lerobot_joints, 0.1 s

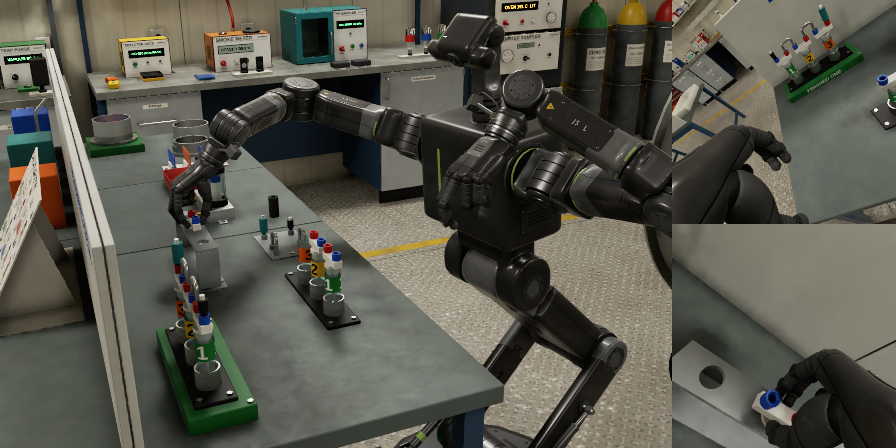R joints 119 59 -113 95 75 -62 52, 571 -344 117, 0 1 -100, 98 -18 0, 20, tips 16 28 124, 23 63 126, 6 64 125, -10 40 66, -21 39 60. L joints 134 77 -79 136 100 -99 60, 308 274 256, 0 0 -100, -100 0 0, 56, tips 15 -11 125, 24 -82 125, 7 -82 125, -10 -40 66, -21 -39 60. Torso joints 252. Base. Camera 1111 1178 706, -48 -80 -36, -85 52 -3
{"right_j1.pos": 119.4, "right_j2.pos": 58.7, "right_j3.pos": -113.1, "right_j4.pos": 95.4, "right_j5.pos": 74.6, "right_j6.pos": -62.1, "right_j7.pos": 51.9, "right_grip.pos": 21, "right_thumb_x.pos": 15.5, "right_thumb_y.pos": 28.1, "right_thumb_z.pos": 124.4, "right_index_x.pos": 23.3, "right_index_y.pos": 63.0, "right_index_z.pos": 125.6, "right_middle_x.pos": 6.1, "right_middle_y.pos": 63.9, "right_middle_z.pos": 125.1, "right_ring_x.pos": -9.8, "right_ring_y.pos": 39.9, "right_ring_z.pos": 66.1, "right_little_x.pos": -21.4, "right_little_y.pos": 38.7, "right_little_z.pos": 59.6, "left_j1.pos": 134.0, "left_j2.pos": 76.8, "left_j3.pos": -79.2, "left_j4.pos": 136.2, "left_j5.pos": 100.2, "left_j6.pos": -99.0, "left_j7.pos": 60.2, "left_grip.pos": 58, "left_thumb_x.pos": 15.2, "left_thumb_y.pos": -10.9, "left_thumb_z.pos": 124.6, "left_index_x.pos": 24.2, "left_index_y.pos": -82.4, "left_index_z.pos": 125.4, "left_middle_x.pos": 6.7, "left_middle_y.pos": -81.7, "left_middle_z.pos": 124.8, "left_ring_x.pos": -10.2, "left_ring_y.pos": -40.2, "left_ring_z.pos": 65.8, "left_little_x.pos": -21.3, "left_little_y.pos": -38.9, "left_little_z.pos": 59.6, "t1.pos": 252.3, "forward.pos": 0.0, "left.pos": 0.0, "turn_left.pos": 0.0}

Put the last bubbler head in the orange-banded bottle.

{"right_j1.pos": 119.4, "right_j2.pos": 58.8, "right_j3.pos": -113.0, "right_j4.pos": 95.5, "right_j5.pos": 74.5, "right_j6.pos": -62.2, "right_j7.pos": 51.9, "right_grip.pos": 13, "right_thumb_x.pos": 14.5, "right_thumb_y.pos": 32.1, "right_thumb_z.pos": 124.4, "right_index_x.pos": 23.3, "right_index_y.pos": 57.0, "right_index_z.pos": 125.6, "right_middle_x.pos": 6.1, "right_middle_y.pos": 58.9, "right_middle_z.pos": 125.1, "right_ring_x.pos": -9.9, "right_ring_y.pos": 40.1, "right_ring_z.pos": 65.2, "right_little_x.pos": -20.8, "right_little_y.pos": 38.8, "right_little_z.pos": 59.6, "left_j1.pos": 134.1, "left_j2.pos": 76.8, "left_j3.pos": -79.1, "left_j4.pos": 136.2, "left_j5.pos": 100.3, "left_j6.pos": -99.0, "left_j7.pos": 60.2, "left_grip.pos": 59, "left_thumb_x.pos": 15.2, "left_thumb_y.pos": -11.0, "left_thumb_z.pos": 124.6, "left_index_x.pos": 24.2, "left_index_y.pos": -83.1, "left_index_z.pos": 125.3, "left_middle_x.pos": 6.7, "left_middle_y.pos": -81.8, "left_middle_z.pos": 124.9, "left_ring_x.pos": -10.3, "left_ring_y.pos": -40.2, "left_ring_z.pos": 65.0, "left_little_x.pos": -21.0, "left_little_y.pos": -38.8, "left_little_z.pos": 59.7, "t1.pos": 252.3, "forward.pos": 0.0, "left.pos": 0.0, "turn_left.pos": 0.0}
